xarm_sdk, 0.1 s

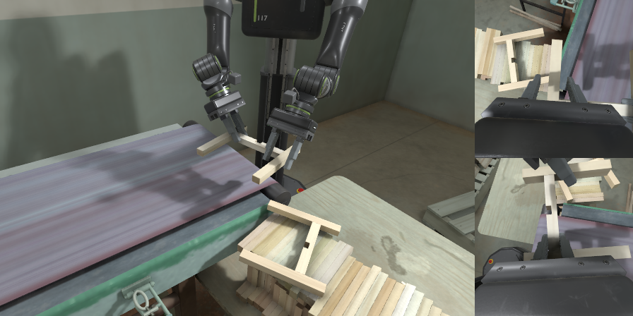R 564 -74 360, 29 51 -81, 87 -50 0, 21. L 678 38 365, 49 -28 -83, -49 -87 0, 52. Camera 1355 38 797, -83 -12 -54, -16 99 2
right.set_servo_cartesian([564.3, -74.3, 360.5, 180.0, -36.2, 60.2])
right.set_gripper_position(164)
left.set_servo_cartesian([677.6, 38.5, 364.5, 180.0, -34.0, -29.6])
left.set_gripper_position(398)

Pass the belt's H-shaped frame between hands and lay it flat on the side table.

right.set_servo_cartesian([563.9, -74.3, 361.0, 179.9, -36.3, 60.3])
right.set_gripper_position(0)
left.set_servo_cartesian([677.1, 38.8, 364.4, 180.1, -34.1, -29.7])
left.set_gripper_position(96)
